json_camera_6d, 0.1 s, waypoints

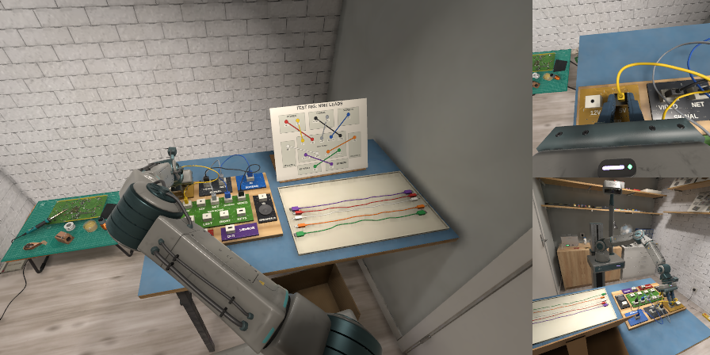R -326 21 982, -11 17 98, 98 -13 13, 21. Base. Head -16 43. Camera 1548, 0 -73 -68
{"arm": {"position": [-0.326, 0.021, 0.982], "rotation": [-0.153, -0.976, 0.153, 0.982, -0.133, 0.133], "gripper": 0.021}, "base": [0.000, 0.000, 0.000], "head": [-0.281, 0.747]}

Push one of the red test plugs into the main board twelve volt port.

{"arm": {"position": [-0.322, 0.005, 0.954], "rotation": [-0.153, -0.976, 0.158, 0.982, -0.133, 0.134], "gripper": 0.016}, "base": [0.000, 0.000, -0.001], "head": [-0.277, 0.748]}
